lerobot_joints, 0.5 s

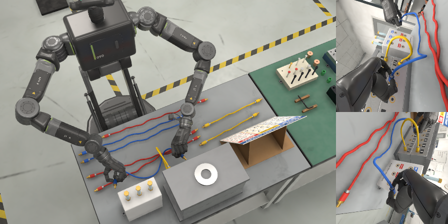R joints 91 39 -111 90 50 -33 -15, 618 -191 116, 62 -38 -69, 30 92 -24, 4, tips 18 33 106, 18 59 108, 7 45 63, -10 43 56, -22 42 51. L joints 59 45 -83 87 -26 -9 60, 615 142 90, 73 -8 -68, -34 82 -46, 4, tips 18 -33 106, 18 -60 107, 7 -45 63, -10 -43 56, -22 -42 51. Torso joints 341. Base. Camera 1213 -183 1745, -45 19 -87, 41 91 -1
{"right_j1.pos": 91.0, "right_j2.pos": 39.5, "right_j3.pos": -111.5, "right_j4.pos": 89.6, "right_j5.pos": 49.8, "right_j6.pos": -33.3, "right_j7.pos": -15.0, "right_grip.pos": 4, "right_thumb_x.pos": 17.9, "right_thumb_y.pos": 33.2, "right_thumb_z.pos": 106.1, "right_index_x.pos": 18.3, "right_index_y.pos": 59.3, "right_index_z.pos": 108.0, "right_middle_x.pos": 6.6, "right_middle_y.pos": 44.8, "right_middle_z.pos": 62.6, "right_ring_x.pos": -10.5, "right_ring_y.pos": 42.5, "right_ring_z.pos": 56.0, "right_little_x.pos": -22.0, "right_little_y.pos": 42.1, "right_little_z.pos": 50.7, "left_j1.pos": 58.9, "left_j2.pos": 44.8, "left_j3.pos": -82.6, "left_j4.pos": 87.3, "left_j5.pos": -25.7, "left_j6.pos": -8.6, "left_j7.pos": 60.0, "left_grip.pos": 4, "left_thumb_x.pos": 17.6, "left_thumb_y.pos": -33.3, "left_thumb_z.pos": 105.7, "left_index_x.pos": 18.2, "left_index_y.pos": -59.8, "left_index_z.pos": 107.3, "left_middle_x.pos": 6.7, "left_middle_y.pos": -45.4, "left_middle_z.pos": 62.6, "left_ring_x.pos": -10.4, "left_ring_y.pos": -43.4, "left_ring_z.pos": 55.7, "left_little_x.pos": -22.0, "left_little_y.pos": -41.8, "left_little_z.pos": 50.9, "t1.pos": 341.4, "forward.pos": 0.0, "left.pos": 0.0, "turn_left.pos": 0.0}

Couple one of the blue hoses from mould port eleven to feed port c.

{"right_j1.pos": 97.2, "right_j2.pos": 41.5, "right_j3.pos": -121.3, "right_j4.pos": 86.8, "right_j5.pos": 90.4, "right_j6.pos": -10.5, "right_j7.pos": -54.3, "right_grip.pos": 0, "right_thumb_x.pos": 18.8, "right_thumb_y.pos": 40.1, "right_thumb_z.pos": 103.2, "right_index_x.pos": 20.1, "right_index_y.pos": 51.2, "right_index_z.pos": 103.9, "right_middle_x.pos": 6.6, "right_middle_y.pos": 44.9, "right_middle_z.pos": 62.6, "right_ring_x.pos": -10.7, "right_ring_y.pos": 42.8, "right_ring_z.pos": 55.7, "right_little_x.pos": -21.6, "right_little_y.pos": 42.1, "right_little_z.pos": 50.6, "left_j1.pos": 44.8, "left_j2.pos": 35.7, "left_j3.pos": -58.8, "left_j4.pos": 72.5, "left_j5.pos": -33.4, "left_j6.pos": 19.7, "left_j7.pos": 50.2, "left_grip.pos": 0, "left_thumb_x.pos": 19.2, "left_thumb_y.pos": -46.4, "left_thumb_z.pos": 99.7, "left_index_x.pos": 21.1, "left_index_y.pos": -45.8, "left_index_z.pos": 100.2, "left_middle_x.pos": 6.7, "left_middle_y.pos": -45.4, "left_middle_z.pos": 62.6, "left_ring_x.pos": -10.5, "left_ring_y.pos": -43.7, "left_ring_z.pos": 55.2, "left_little_x.pos": -21.4, "left_little_y.pos": -41.2, "left_little_z.pos": 51.7, "t1.pos": 341.1, "forward.pos": -0.1, "left.pos": 0.0, "turn_left.pos": 0.0}
